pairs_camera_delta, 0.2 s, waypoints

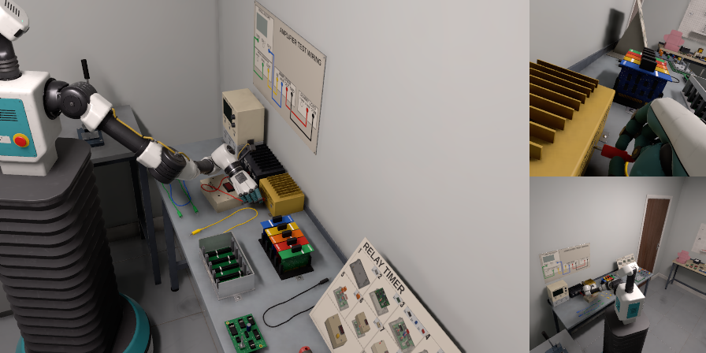R -17 98 1893, 44 79 42, 33 29 -90, 0, tips 17 36 106, 19 57 107, 7 44 66, -10 42 58, -21 41 53. Base. Camera 1207, 3 -81 -58

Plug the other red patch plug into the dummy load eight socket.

position x=+6 y=-1 z=+2 rotation rx=-0.1 ry=+0.0 rz=+0.0 thumb thumb_x=+3 thumb_y=+19 thumb_z=-11 index index_x=+4 index_y=-17 index_z=-11 middle middle_x=+0 middle_y=+0 middle_z=-2 ring ring_x=+0 ring_y=+1 ring_z=-2 little little_x=+0 little_y=+1 little_z=-1 | base forward=+0 left=+0 turn_left=+0.0
